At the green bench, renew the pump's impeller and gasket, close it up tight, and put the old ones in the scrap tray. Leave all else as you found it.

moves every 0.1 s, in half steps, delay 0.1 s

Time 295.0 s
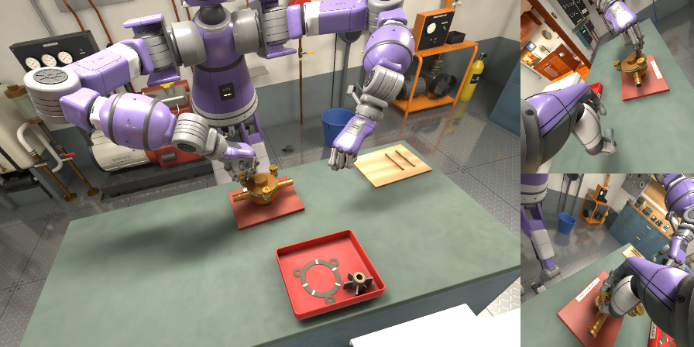C541 R472623389500600500585500553017t514530624i525561626m506562625r490543556e385549382 L542621387500600499575500566016t517475607i517432608m506457574r490460566e582548468

R500502500500412500500t500498500i500502500m500502500
R500502500500392500500t500495500i500506500m500505500r500499501
R502500500500388500500m500506500r500498505
R502498500500388500500t501497500i499505500m500503500r500497506
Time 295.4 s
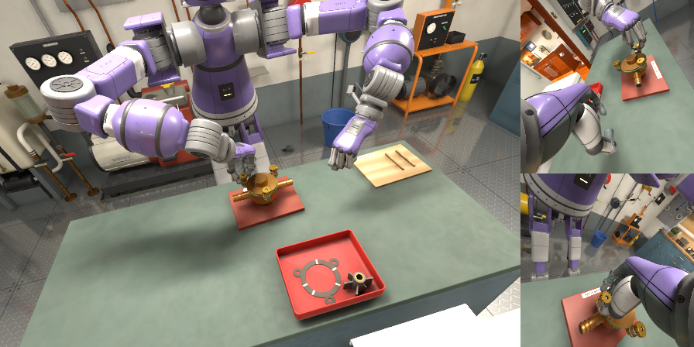C541 R472623389501600500536500593025t514526624i525566626m506567625r490543556e401555378 L542621387500600500575500566016t517475607i517432608m506457574r490460566e582548468

R500500500500388502500t501500500i499502499r500498507
R500500498498386502500r500499505e596492501
R500500498498386500500r500500504
R500500498498386500500
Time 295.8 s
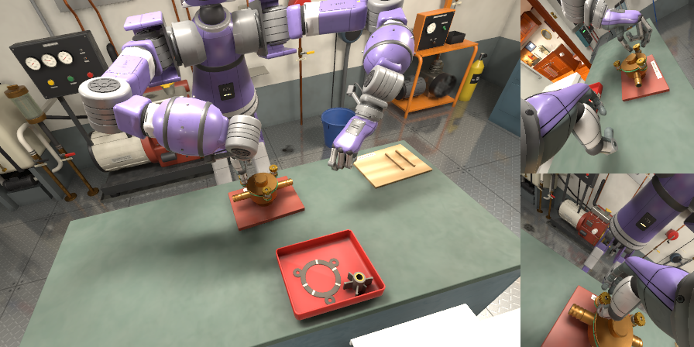C541 R472623389501600501456500590029t515525624i524569625m506569625r490540564e420554377 L542621387500600499575500566016t517475607i517432608m506457574r490460566e582548468

R500502500498386502500m501500500
R500500498498386500500r500500501e552476508
R500500498498386500500
R500500500498386500500
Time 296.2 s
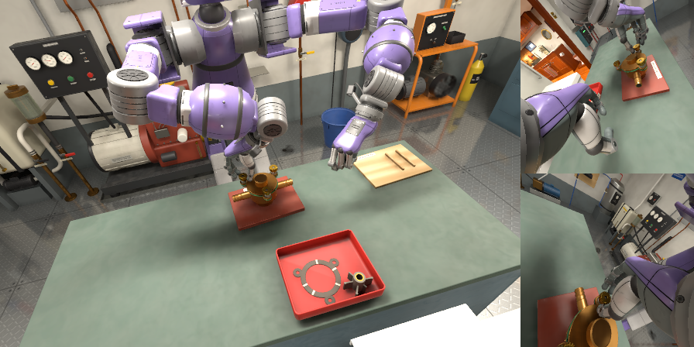C541 R472623389501600501404500528029t515525624i524569625m507568625r490540566e431551379 L542621387500600500575500566016t517475607i517432608m506457574r490460566e582548468

R500498500498388500500
R500500500500390500500
R500500500500388500500e490462500
R500500500500386500500
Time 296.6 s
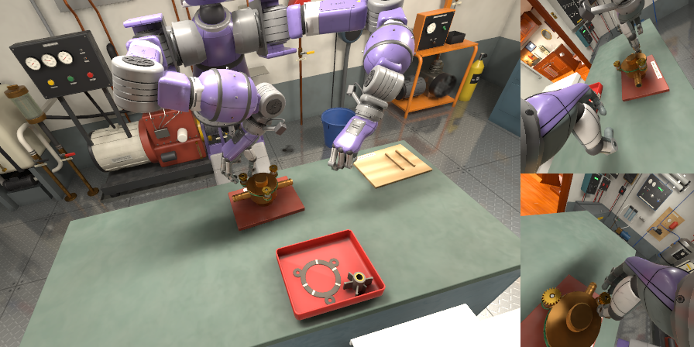C541 R472623389500600500409500458029t515525624i524569625m507568625r490540566e432547379 L542621387500600499575500566016t517475607i517432608m506457574r490460566e582548468

R500500500500386500500
R500500500500388500500
R500500500500388500500e436460498
R500500500500388500500
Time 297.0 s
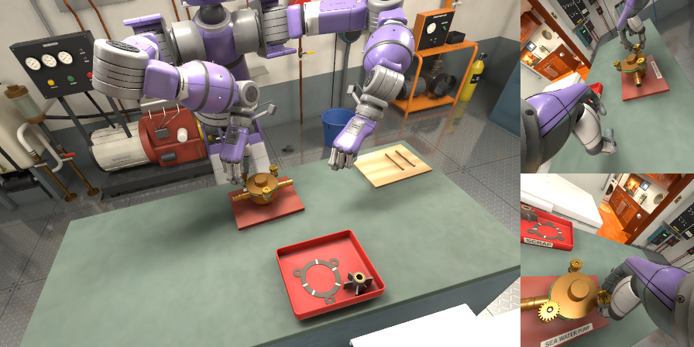C541 R472623389500600500481500402029t515525624i524569625m507568625r490540566e421536379 L542621387500600499575500566016t517475607i517432608m506457574r490460566e582548468

R500500502500388500500e400476501
R500500502502388500500e370508502
R500498500502390500500e352534513
R498500498500388498500e373524522
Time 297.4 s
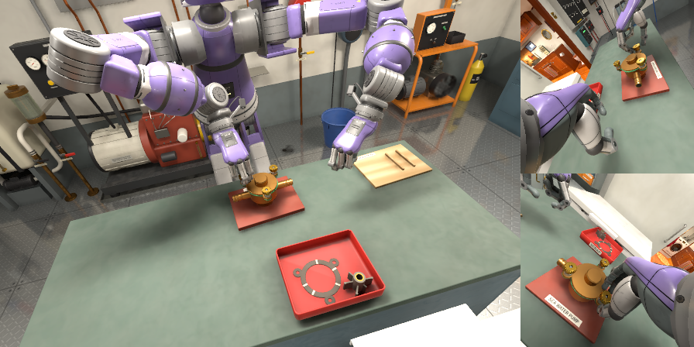C541 R472623389499600500551501414029t515525624i524569625m507568625r490540566e404534379 L542621387500600499575500566016t517475607i517432608m506457574r490460566e582548468

R500500496500394496500
R502500494500436498500
R502498494500478498500
hold
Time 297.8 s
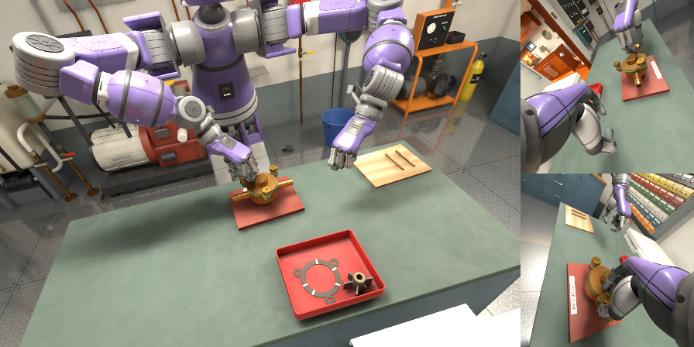C541 R472623389500600499594500467029t515525624i524569625m507568625r490540566e388533383 L542621387500600499575500566016t517475607i517432608m506457574r490460566e582548468

hold
hold
hold
Rt500505500i500496500m500495500
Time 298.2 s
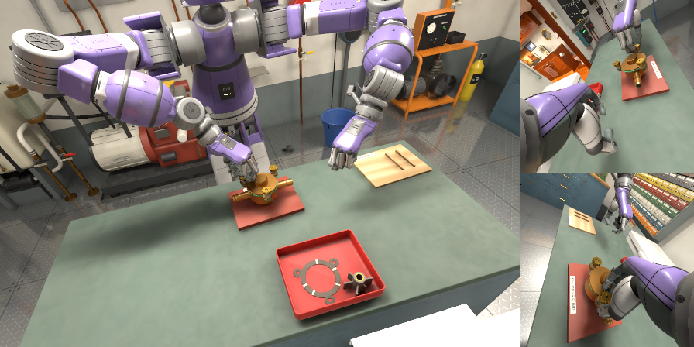C541 R472623389500600499595500468029t515525624i524569625m507568625r490540566e388533383 L542621387500600499575500566016t517475607i517432608m506457574r490460566e582548468

Re496512500
R500500500500502500500t500505500
Rt500505500i500496500m500495500e492518498
Rt500499500i500496500m499500500
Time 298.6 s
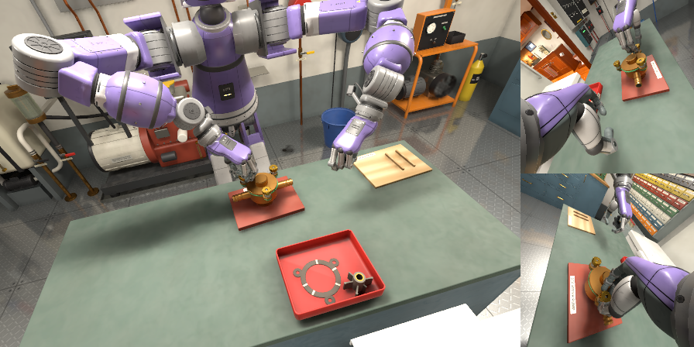C541 R472623389500600499595500467020t515529625i524565625m507564625r490540566e386535383 L542621387500600499575500566016t517475607i517432608m506457574r490460566e582548468

R500500500502502500500t500499500e492514500
Rt501506499i499499500m500497499e490516500
R500500500500508500500t501515496i499497499m500493498r500500498
R500500500500546502500i499495498r500500497
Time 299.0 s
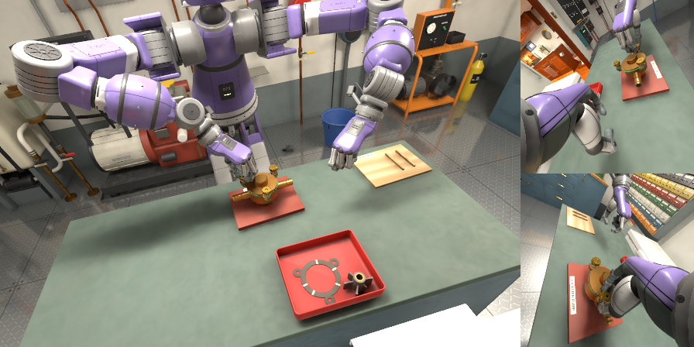C541 R472623389500600500594500466019t515530625i524564625m506563625r490540566e385538383 L542621387500600500575500566016t517475607i517432608m506457574r490460566e582548468

R500500500500588500500t502515495i499494498m500493497
R502500500498610500500t502516495i499492498m500492497r500500497
R502500498498614500500t503518494i498491497m499490496r500500497e599546473
R502500498498616500500t503520494i498490497m499490496e619528476
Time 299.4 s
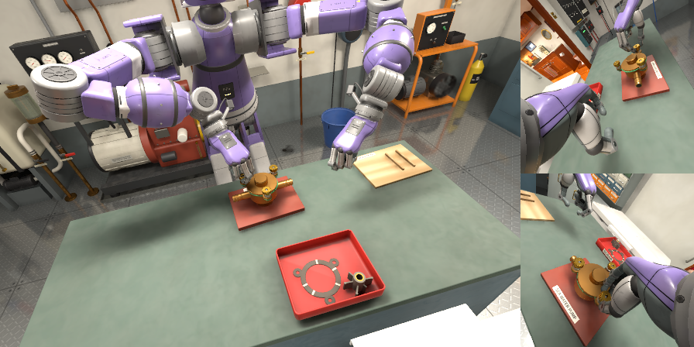C541 R472623389500600501547501412016t514531624i524563625m506562625r490540562e396550379 L542621387500600499575500566016t517475607i517432608m506457574r490460566e582548468

R502500498498614500500t503521493m499490496r500500497e620522486
R500500500498614502500e624500496
R500500498500612502500r500501497e616464506
R500500498498612502500e596464511
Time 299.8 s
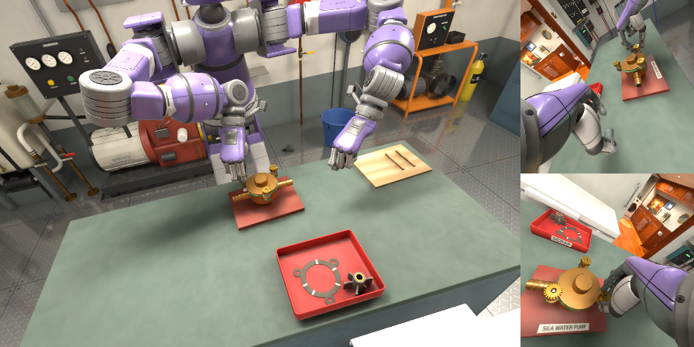C541 R472624389500600501468501405016t515531624i523563625m506561625r490541559e420549377 L542621387500600500575500566016t517475607i517432608m506457574r490460566e582548467

R500498498498616502500e576476513
R498498498500616502500r500501498e554482512
R498498498500614500500e534496509
R498498498500614500500
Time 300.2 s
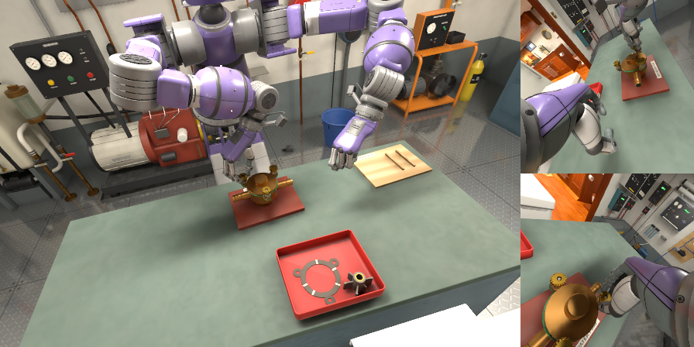C541 R473623389500600500408500461016t515531624i523562625m506561625r490542556e432546379 L542621387500600499575500566016t517475607i517432608m506457574r490460566e582548468

R498500498500612500500
R498500498500616500500
R498498498500614500500
R498498498500612500500e458514491
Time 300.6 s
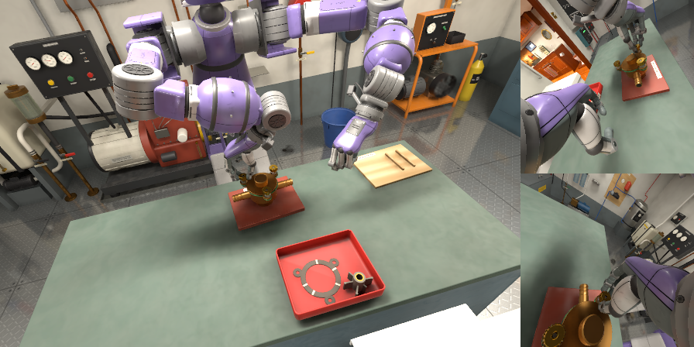C541 R473623389500600500408500540016t515531624i523562625m506561625r490542556e429552378 L542621387500600499575500566016t517475607i517432608m506457574r490460566e582548468

R498500500500614500500
R498500500500612500500
R498498500500614498500
R498498500500616498500
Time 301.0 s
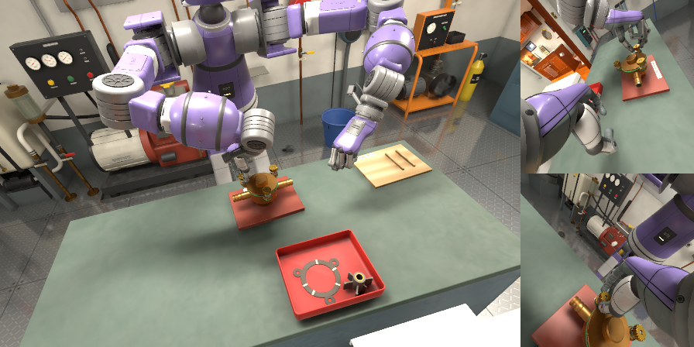C541 R473623389499600499458500591016t514531624i523562625m506561625r490542556e421554377 L542621387500600499575500566016t517475607i517432608m506457574r490460566e582548468

R498498500500614498500
R498498500500612498500
R498500500500616498500
R498500500500614498500
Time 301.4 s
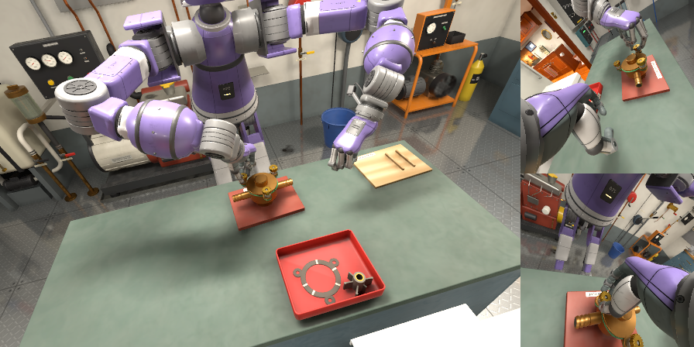C541 R472624389499600500538501592016t514531624i523562625m506561625r490542556e401555378 L542621387500600499575500566016t517475607i517432608m506457574r490460566e582548468

R500498502500608498500
R500498502500566496500
R500498502500526496500
hold
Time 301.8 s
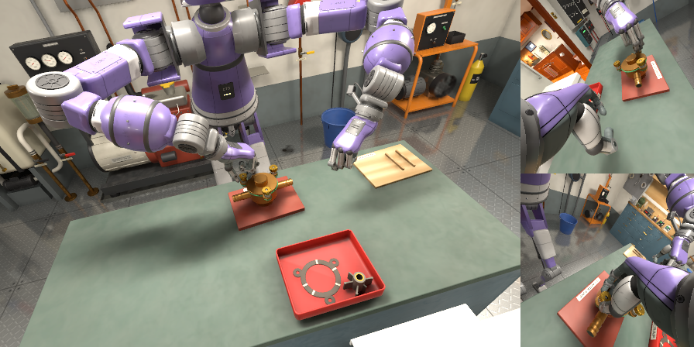C541 R472624389500600500585500553016t514531624i523562625m506561625r490542556e384552382 L542621387500600500575500566016t517475607i517432608m506457574r490460566e582548468

hold
Rt502517495i499494498m500493497r500501500
Rt501506498i500498499m500498499
Rt500499500i500501500m500501500r500499500
R500500500498492500500t500499500i500501500m500501500r500499500
R500500500498454500500t500499500i500502500m500502500
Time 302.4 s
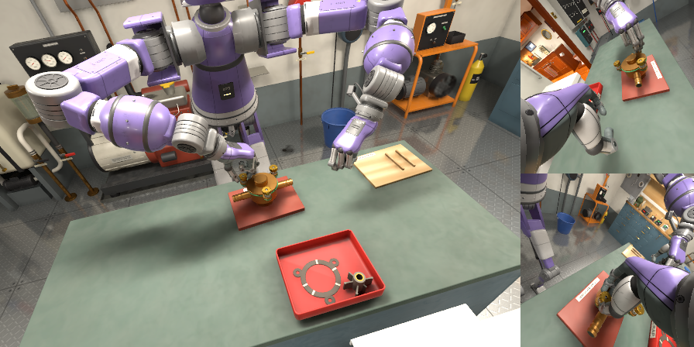C541 R472623389500600500584500554019t513529625i523564625m506563625r490542556e385552382 L542621387500600499575500566016t517475607i517432608m506457574r490460566e582548468

R500502500500412500500t500498500i500503500m500502500
R500502500502388500500t500495500i500505500m500505500r500500502
R500500500500384500500t501496500i500504501m500505500r500499505
R500498500498388500500i500502500r500499507
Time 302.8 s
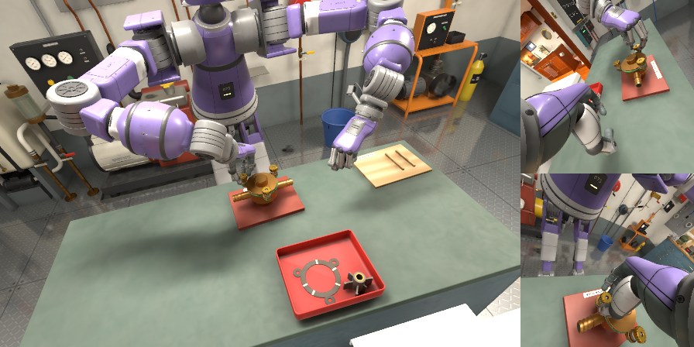C541 R472624389500600500537500593026t513526625i523568625m506567625r490542557e395556379 L542621387500600500575500566016t517475607i517432608m506457574r490460566e582548468

R502500500498386500500m501501500r500498506e606494490
R502500498500388502500t501500500r500499505
R500500498498388502500r500500503
R500500498498386500500
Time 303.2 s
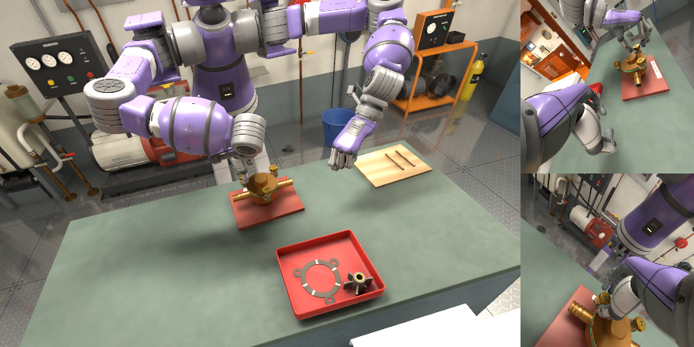C541 R473623389501600501457499590029t515524625i523569625m506569625r490540564e416556377 L542621387500600500575500566016t517475607i517432608m506457574r490460566e582548468

R498500498498386500500
R500500498498386500500r500500501e554476510
R500500498498386500500e546454510
R500500500498388500500e536446511
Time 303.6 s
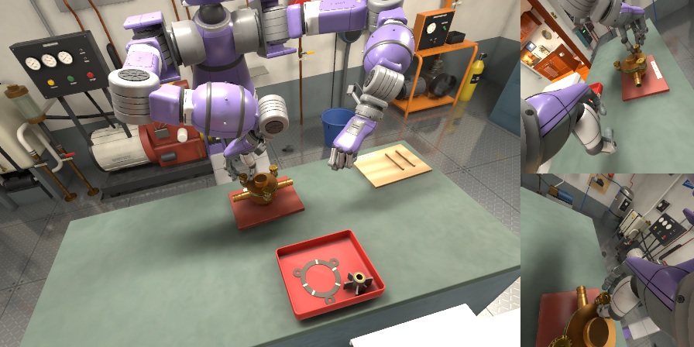C541 R472623389501600501402501518029t515524625i523569625m507569625r490540566e431550379 L542621387500600499575500566016t517475607i517432608m506457574r490460566e582548468

R500502500498388500500
R500500500500386500500
R498500500500386502500
R500498500500390500500
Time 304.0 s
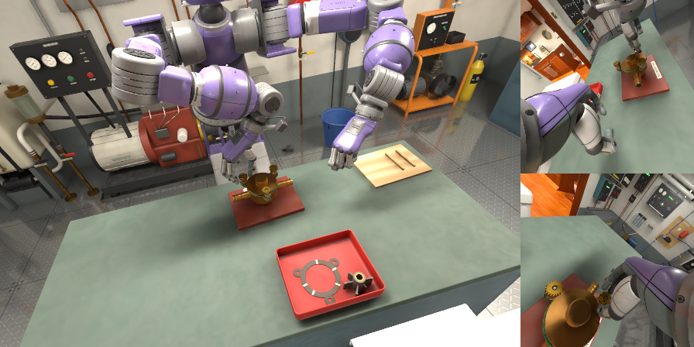C541 R472624389500600500421500439029t515524625i523569625m507569625r490540566e432542380 L542621387500600500575500566016t517475607i517432608m506457574r490460566e582548467

R500500500500390500500
R500500500500388500500
R500500500500386500500
R500500500500388500500
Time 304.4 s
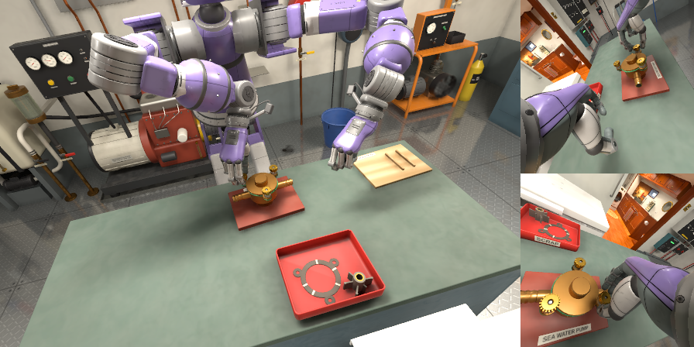C541 R472624389500600500480500402029t515524625i523569625m507569625r490540566e426537379 L542621387500600499575500566016t517475607i517432608m506457574r490460566e582548468

R500500500502386500500e392484500
R500500502502388498500e364514501
R500500500502388498500e346546511 Le500504500
R500498498500386498500e369536522
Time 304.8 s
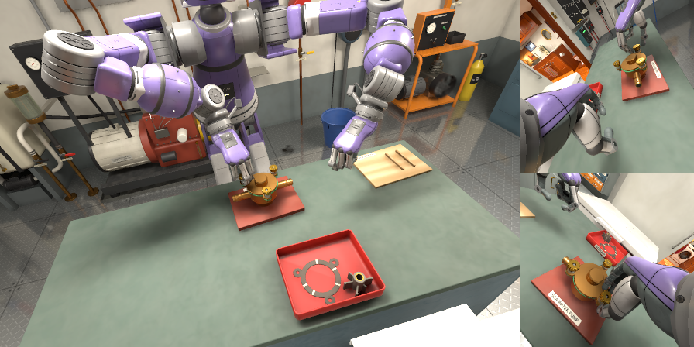C541 R472624389499600501559501419029t515524625i523569625m507569625r490540566e405534379 L542621387500600499575500566016t517475607i517432608m506457574r490460566e582548468

R500500496500394498500
R500498496500436498500
R502498494500476498500
hold
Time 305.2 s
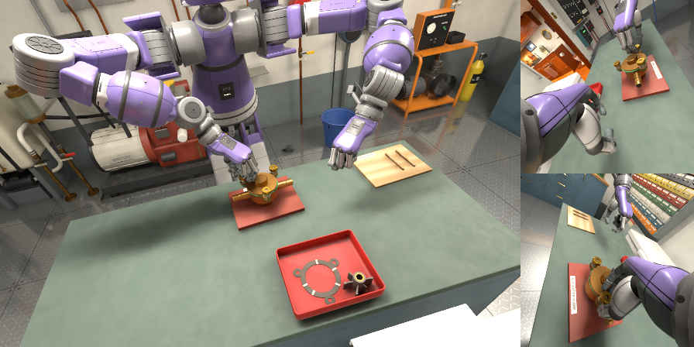C541 R472623389499600499595500468029t515524625i523569625m507569625r490540566e388535383 L542621387500600499575500566016t517475607i517432608m506457574r490460566e582548468

hold
hold
hold
Rt500506500i500496500m500495500
R500500500500502500500e492514498
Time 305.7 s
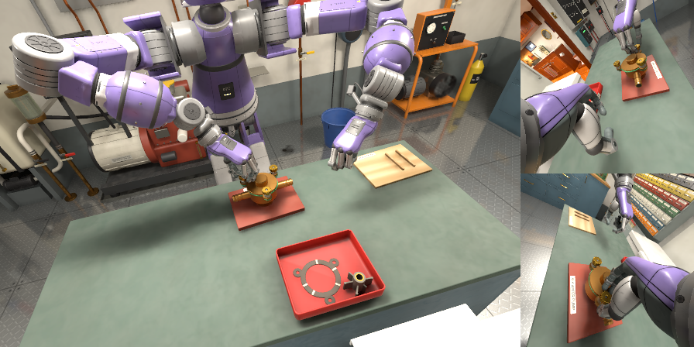C541 R472623389500600500595500468029t515524625i523569625m507569625r490540566e387534383 L542621387500600499575500566016t517475607i517432608m506457574r490460566e582549468

Rt500506500m500495500e490518498
Rt500500499i500496501m500495500
R500500500500502500500t500499500m500495500e492512500
Ri500495500m500500499e488514500
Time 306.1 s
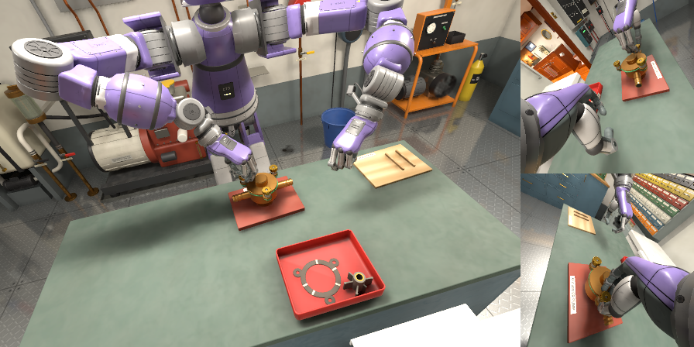C541 R472623389500600500595500467020t515528624i524564626m507563626r490540566e386537383 L542621387500600500575500566016t517475607i517432608m506457574r490460566e582548468

Ri500493499m500501499
R500502500500508500500t501508498i499495498m499495498r500500499e490520498
R500502500500546500500t501515496i499492497m499490497r500500497e500546494 Le500498498
R498500500500588500500t502522493i498489496m499488496
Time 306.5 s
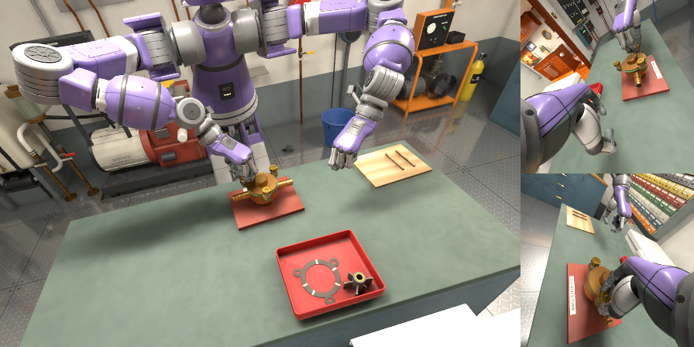C541 R473624389500600500592500461018t515528624i524561626m506562625r490540566e384543383 L542621387500600500575500566016t517475607i517432608m506457574r490460566e582549468

R500500500500610500500r500500497e565554474
R500500500500614500500i498488496m500488495r500500497e599540471
R500498498498616500500e617530476
R498500500498612500500r500500497e614528486
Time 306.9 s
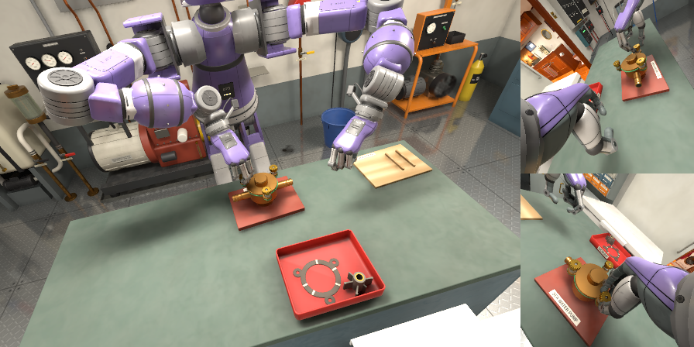C541 R473624389500600501547501412016t515530624i524560625m506562625r490540562e396551379 L542621387500600500575500566016t517475607i517432608m506457574r490460566e582549468

R498500500500610502500i497490496m499488495r500501497e616500496
R498500500500614502500e616466504
R498498500498612502500r500501497e598454511
R498498500498612502500e579464515
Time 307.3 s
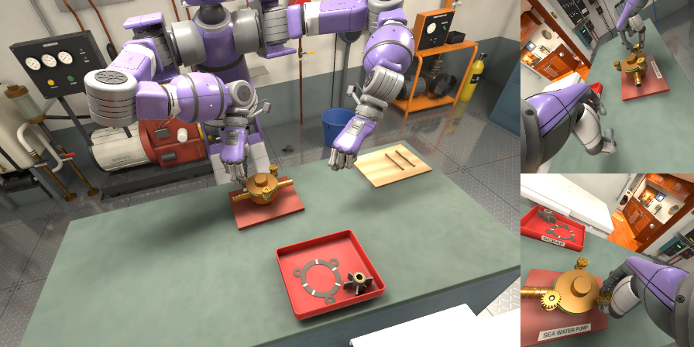C541 R473624389500600500457501410016t515530624i524560625m507561625r490541558e425548378 L542621387500600500575500566016t517475607i517432608m506457574r490460566e582548468

R498498500500612500500e552486512
R498498500500610500500t502521493r500501499e528492507
R498498502500612500500e514500504
R500498502500610500500
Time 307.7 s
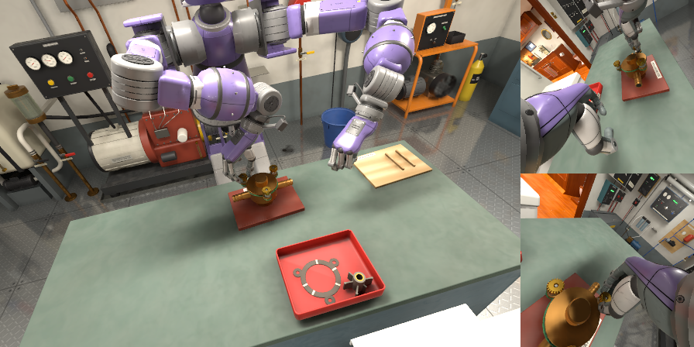C541 R472624389500600500408500461016t515529624i523560625m506561625r490542556e432546379 L542621387500600500575500566016t517475607i517432608m506457574r490460566e582548468

R500498502502612500500
R500498502502612500500e472516493
R500498502500612500500
R500498502500612500500
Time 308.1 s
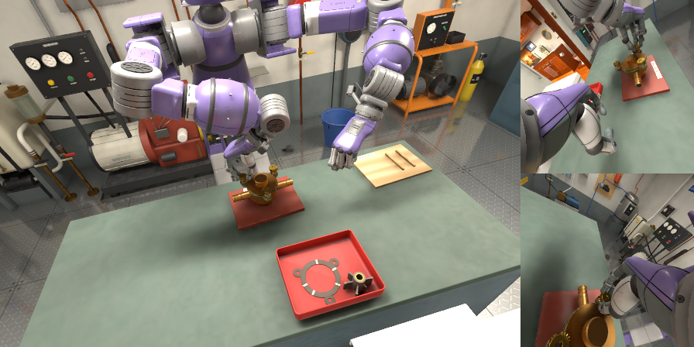C541 R472624389500600500414500551016t514530624i523560625m506561626r490542556e428550378 L542621387500600499575500566016t517475607i517432608m506457574r490460566e582548468

R500498502500612498500t503514496i499494499m499490496r500501499
R500498500500612500500
R502498500500614500500t504515496i499494498m499489495
R502500500500612500500t505517495i499493497m500488494
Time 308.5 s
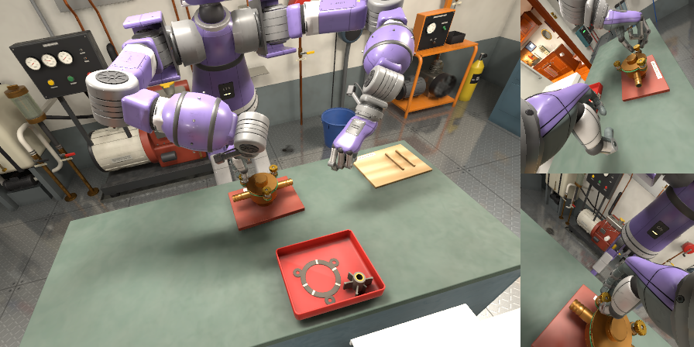C541 R472624389500600500469500595016t513530624i524560626m506562626r490543555e416553377 L542621387500600499575500566016t517475607i517432608m506457574r490460566e582548468

R500500500500614500500t506519494i498491497m500487494
R500500500500612500500t508520494i498491497
R500500500498614500500t510520494m499487494
R498500500498604498500t512519494
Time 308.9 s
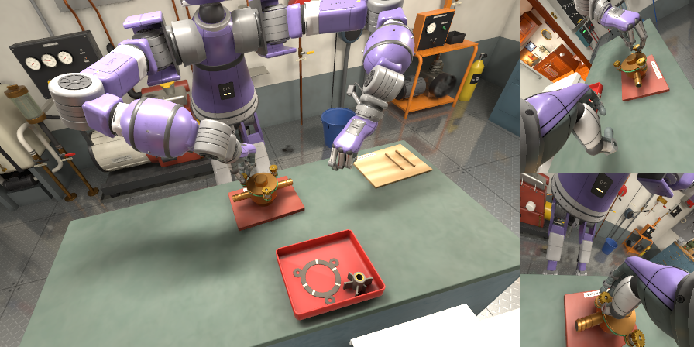C541 R473624389499600500549500587014t508531623i524560625m507561625r490543555e396552379 L542621387500600499575500566016t517475607i517432608m506457574r490460566e582548468

R496498502502566498500t514519494i497489496
Rt516518494
R496500502500504500500
Rt518519494i496487496m499491496
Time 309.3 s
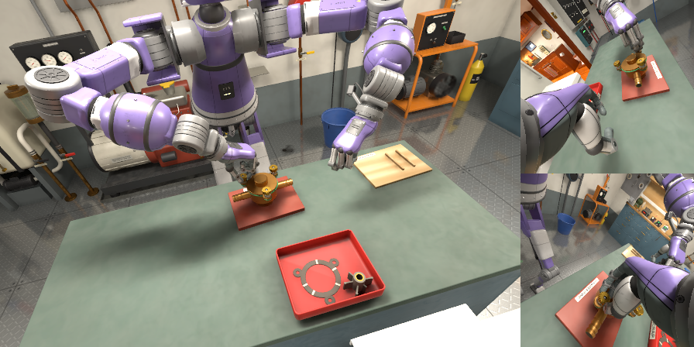C541 R473623388501600501585499553011t507532623i525560626m506558624r490543555e386549382 L542621387500600500575500566016t517475607i517432608m506457574r490460566e582548468

hold
hold
hold
Rt513514496i498489496m500495498 Lt500502500i500498500
Rt505505499i499496499m500499499 Lt499507500i499492499
